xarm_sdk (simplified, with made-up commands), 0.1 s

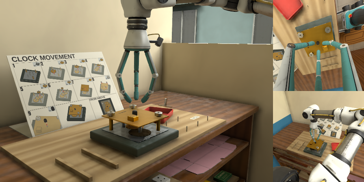R 543 2 145, 0 1 -100, -68 74 1, 33, tips 0 -23 200, 20 12 200, -20 12 200. Base. Camera 31 577 320, 65 -73 -20, -75 -67 0
arm.set_servo_cartesian([543.3, 1.6, 144.7, 179.7, 0.4, -137.3])
arm.set_gripper_position(162)
arm.move_thumb(0.0, -22.9, 199.8)
arm.move_index(19.8, 11.6, 199.7)
arm.move_middle(-20.3, 11.8, 199.7)
base.move(0.0, 0.0, 0.0)

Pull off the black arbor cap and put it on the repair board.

arm.set_servo_cartesian([545.9, 3.4, 122.1, 179.7, 0.3, -137.3])
arm.set_gripper_position(164)
arm.move_thumb(0.0, -23.1, 199.8)
arm.move_index(20.2, 11.7, 199.8)
arm.move_middle(-20.6, 11.9, 199.8)
base.move(-0.1, 0.2, 0.0)
